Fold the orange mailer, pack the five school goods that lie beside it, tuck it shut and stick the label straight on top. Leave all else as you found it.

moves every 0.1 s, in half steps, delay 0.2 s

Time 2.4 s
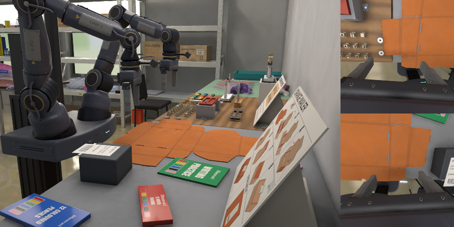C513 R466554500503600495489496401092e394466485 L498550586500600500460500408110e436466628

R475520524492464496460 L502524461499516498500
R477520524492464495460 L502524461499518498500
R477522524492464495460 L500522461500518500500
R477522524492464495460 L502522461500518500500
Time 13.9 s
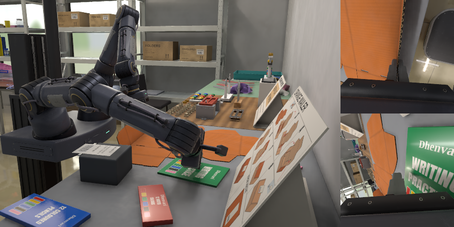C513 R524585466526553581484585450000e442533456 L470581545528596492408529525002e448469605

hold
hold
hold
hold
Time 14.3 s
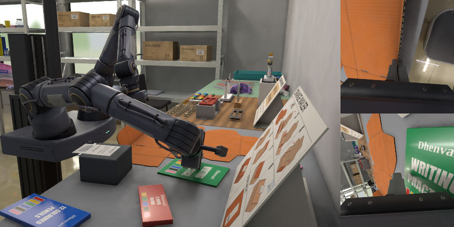C513 R524585466527553580483585450000e442532456 L470581545528596492408529525002e448469605

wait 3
L501454497
L505408492500502500500
L515384488500504500500
R499498509 L527390488500508500500
R510506537 L536392487500508500500
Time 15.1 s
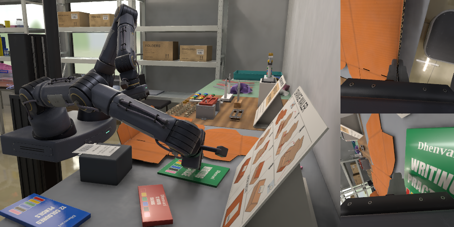C513 R524585466527553580483585450000e442532456 L470571544528596492408529525002e445467610

R520510565498500501500 L534400489500508500500
R522506577500500500500 L521434494
R520498571504500499500
R519494568506500498500 L500498500
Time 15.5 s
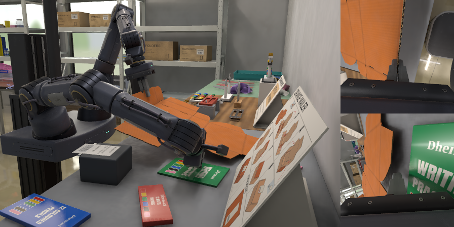C513 R526586473527553580483585449000e443530457 L477549541527596491409529531002e440466617

R519492563507500497500 L497506499
R511486541515500494500 L498538501
R502480516524500491500 L498576501
R498476501529500491500 L498596501
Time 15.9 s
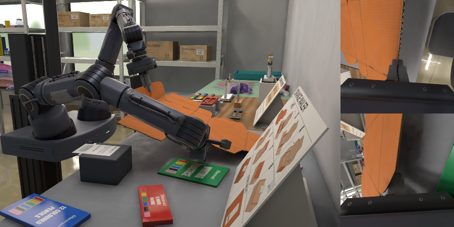C513 R531586487527550582484587452000e445527461 L478547541528596492409529530002e440466617

R498476501527500492500 L498594501
R498482501517500494500 L499592503e545518460
R498492501507500497500 L499588503
L499568503
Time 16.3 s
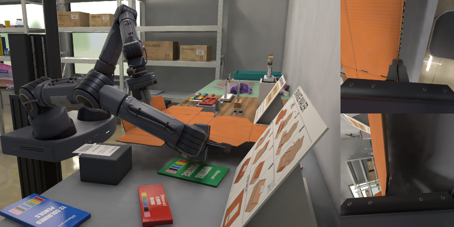C513 R531582489530533590489594469000e444533458 L478564541528596490410529531002e446468612

L497546503
R496496501 L496522501
hold
hold
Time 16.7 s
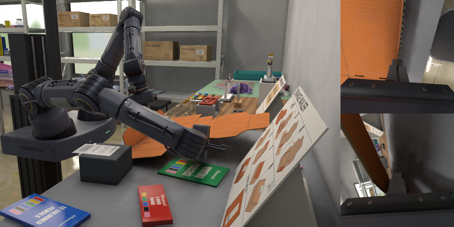C513 R531581489530529591491596472000e444534458 L479579541528596490409529531002e453471604

hold
L499498503500502500528
hold
hold
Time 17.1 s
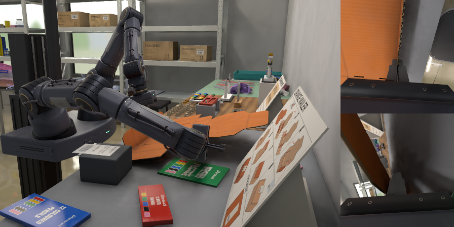C513 R531581489530529591491596472000e444534458 L478580541528596490409529531002e453471603

hold
hold
hold
hold
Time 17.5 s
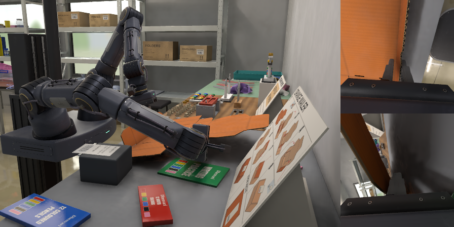C513 R531581489530529591491596472000e444534458 L478580541528596490410529531022e453471604

hold
L491476504
L479434508
L474410510498496501500
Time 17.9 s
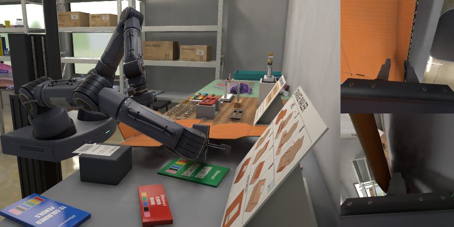C513 R531581489530529591491596472000e444534458 L478580541528596490410529531031e453471604

L478416508496490501500
L490444502493480505500
L504474494488472509500
L514492493485466510500
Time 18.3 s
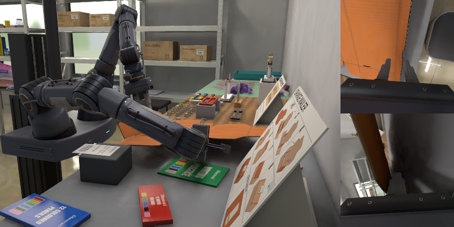C513 R531580489530529591491596472000e444534458 L474565542528596490409529528030e445467613

L516500492485464510500
L514498493484466508500
L514498493484466508500
L514498493484466508500
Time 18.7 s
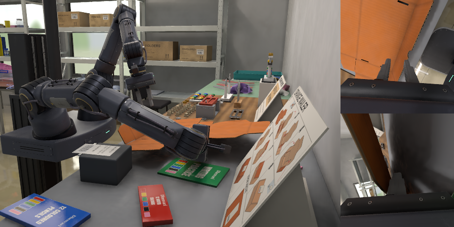C513 R531581489530529591491596472000e444534458 L476562541524596487403525504030e444467614

L514498493485466510500
L514498493485466510500
L514498493484466508500
L514498493484466508500
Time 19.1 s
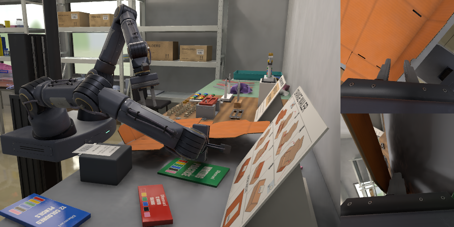C513 R531581489530529591491596472000e444534458 L480562539521596481404517477030e445467614

L514498493484466508500
L517500494486464507540
L519504493488464507540
L522510496491464504540
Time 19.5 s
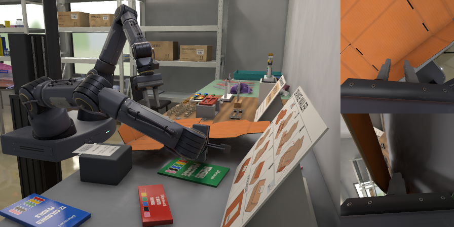C513 R531581489530529591491596472000e444534458 L483562537521595475413507452030e445467614

L525514499493462498540
L527518503496462495540
L527520503498462494540
L527520503499462496534
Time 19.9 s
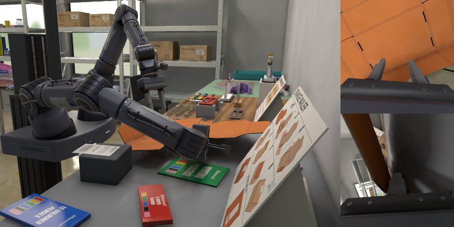C513 R531581489530529591491596472000e444534458 L488564536525594475429500430062e446467611

L527518505497462497500
L527526505496464495500
L527538505498464494500
L524560502499472496500
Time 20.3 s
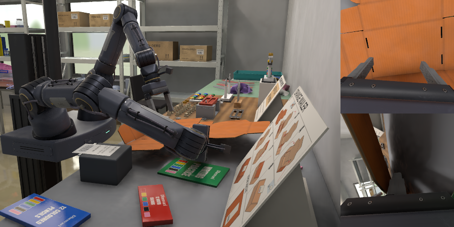C513 R531581489530529591491596472000e444534458 L494568536533592482451500413110e446468604

L519586499
L511586500500496500500e533532439
L503556501
L499530503
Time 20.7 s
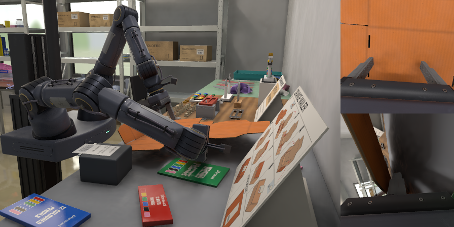C513 R531581489530529591491596472000e444534458 L500581536539591487468500405110e449471591

L495530504
L495532504
hold
hold
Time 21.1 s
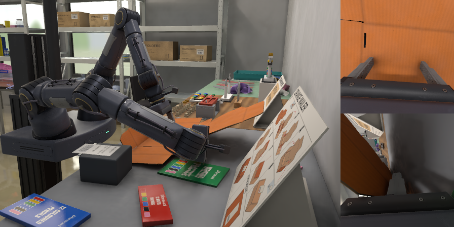C513 R531581489530529591491596472000e444534458 L501588536540591487469500405110e451474585

hold
hold
hold
R506488498504498499500 L491518504
